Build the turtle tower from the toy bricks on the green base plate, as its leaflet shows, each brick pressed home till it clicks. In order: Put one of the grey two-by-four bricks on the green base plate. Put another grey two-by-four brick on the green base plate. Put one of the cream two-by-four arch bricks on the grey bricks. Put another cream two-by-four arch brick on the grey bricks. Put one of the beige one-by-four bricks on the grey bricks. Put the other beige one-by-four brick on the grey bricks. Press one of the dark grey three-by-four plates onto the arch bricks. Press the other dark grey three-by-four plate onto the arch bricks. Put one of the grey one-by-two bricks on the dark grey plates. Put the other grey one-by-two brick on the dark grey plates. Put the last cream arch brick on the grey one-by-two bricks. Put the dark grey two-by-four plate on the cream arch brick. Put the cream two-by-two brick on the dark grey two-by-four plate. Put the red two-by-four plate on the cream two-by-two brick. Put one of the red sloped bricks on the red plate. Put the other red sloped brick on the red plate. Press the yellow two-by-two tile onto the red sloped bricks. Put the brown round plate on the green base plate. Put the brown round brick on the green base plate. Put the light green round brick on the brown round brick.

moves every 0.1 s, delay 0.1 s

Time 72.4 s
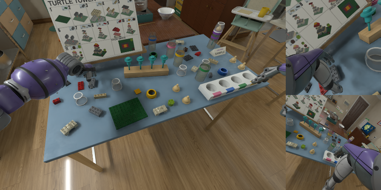C552 R593575305500600500492500600096t515488623i521606624m504606625r487607622e615571224 L428631375500600500511500401076t515499624i524408625m506408625r490460566e410564281 E500552

L496513504i500506500
L499508500t500494500i500506500m500505500
L501503500t500495500i500506500m500505500
L500501500t500495500i500506500m500505500
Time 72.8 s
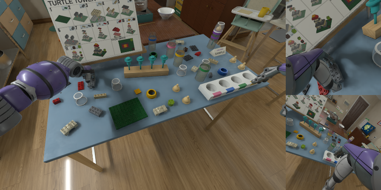C552 R593575305500600500492500600096t515488623i521606624m504606625r487607622e615571224 L427634376499600500511500401063t515492624i524414625m506413625r490460566e413565282 E500552

Lt500500501i500501500m501505500
L500498500t500495500i500502500m500501500
L500495500t501487499i499505500m500504499r500500498
L501490499t501479498i499509500m500507499r500500497
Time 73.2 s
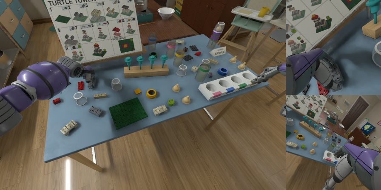C552 R593575305500600500492500600096t515488623i521606624m504606625r487607622e615571224 L427634376499600500511500401061t515492625i524416625m506416626r490460566e412565282 E500552

L503487498t501480498i499510500m500509499
L509486493t501480498i499512499m500510498r500500497
L515487488r500500497
L515489487
